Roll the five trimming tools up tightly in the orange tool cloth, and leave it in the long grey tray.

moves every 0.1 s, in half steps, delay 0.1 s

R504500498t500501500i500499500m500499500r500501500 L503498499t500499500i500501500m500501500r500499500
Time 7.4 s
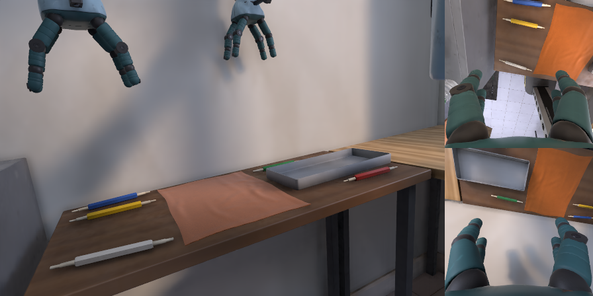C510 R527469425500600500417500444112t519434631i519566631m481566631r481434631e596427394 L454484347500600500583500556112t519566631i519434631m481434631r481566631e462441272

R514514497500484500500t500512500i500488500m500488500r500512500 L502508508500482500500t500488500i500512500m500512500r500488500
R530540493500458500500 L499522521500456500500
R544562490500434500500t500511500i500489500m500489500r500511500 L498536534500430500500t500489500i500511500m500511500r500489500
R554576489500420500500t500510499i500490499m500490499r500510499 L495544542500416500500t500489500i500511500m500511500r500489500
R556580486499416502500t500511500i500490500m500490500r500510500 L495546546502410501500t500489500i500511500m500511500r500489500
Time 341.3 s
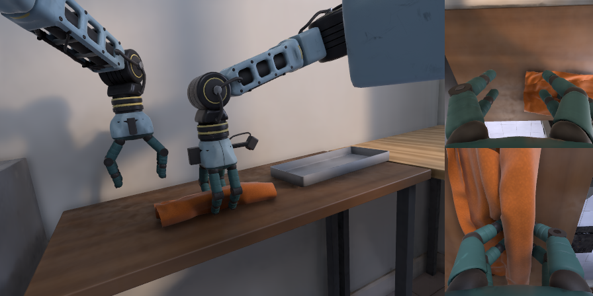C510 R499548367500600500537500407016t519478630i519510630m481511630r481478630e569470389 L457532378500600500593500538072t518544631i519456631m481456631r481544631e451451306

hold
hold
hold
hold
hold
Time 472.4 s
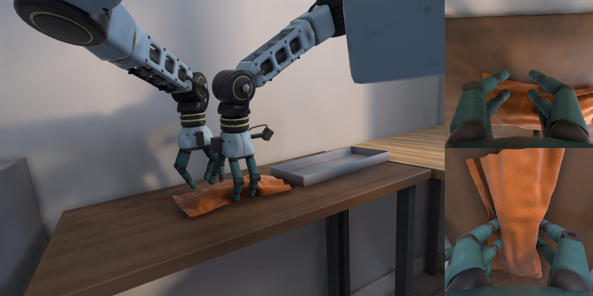C510 R508546383494599515537516408049t519468631i519532631m481532631r481468631e576456395 L486544397498600503593500537030t519523631i519477631m481477631r481523631e465463327

L510524499
L505518498
hold
hold
Rr500499500
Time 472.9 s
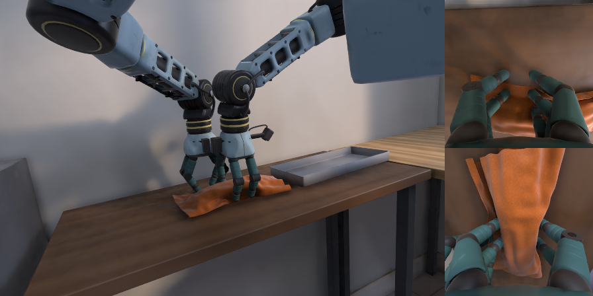C510 R508546383494599515537516408049t519468631i519532631m481532631r481468631e575456395 L489548397499600503593500537030t519523631i519477631m481477631r481523631e466465328

hold
hold
R503498495 L500500500
R504498493 L499500502
R506498489 L499500506r500500501
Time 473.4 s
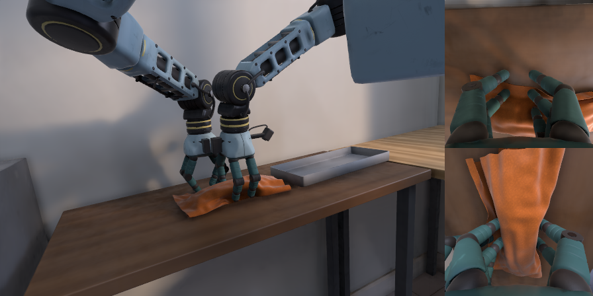C510 R508546383494599515537516408049t519468631i519532631m481532631r481468631e575456395 L489548397499600503593500538030t519523631i519477631m481477631r481523631e466465328

R506498489 L498500508
R506500489 L498500508
R506500489 L498500508
R507500488 L498500508
R507498488 L500498509t500506500i500494500m500495500r500506500
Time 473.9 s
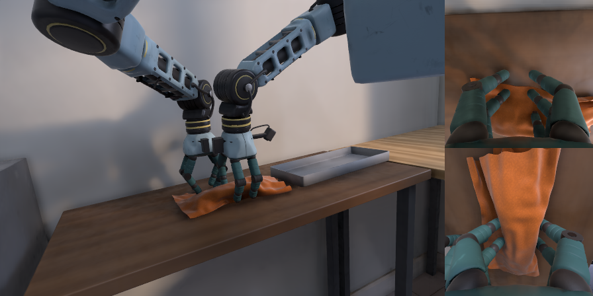C510 R509546381494599515537516408049t519467631i519532631m481532631r481467631e576455395 L488548399499600503593500537030t519523631i519477631m481477631r481523631e467465329

R505498491r500501500 L505490507t500515500i500485500m500485500r500518500
L511480506r500520499
L515470506r500516499
L516466504r500505500
L512474502r500499500
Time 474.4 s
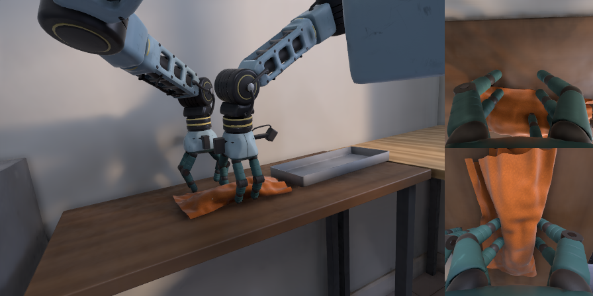C510 R509546380494599515537516408049t519467631i519532631m481532631r481467631e576455395 L489546400499600503593500537057t519537631i519464631m481464631r481540631e468465330

L508484502r500497500
hold
L503496499r500498500
hold
hold
